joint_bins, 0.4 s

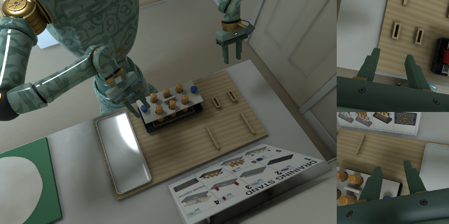R joints 91 46 -89 131 69 -99 -67, 510 -146 224, 72 7 -69, 9 -100 0, 38. L joints 57 49 -40 105 92 -105 -128, 562 277 181, 42 -15 -89, -33 -94 0, 44. Torso joints 319. Base. Camera 843 -305 912, -34 28 -89, 68 73 -3

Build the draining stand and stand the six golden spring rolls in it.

done
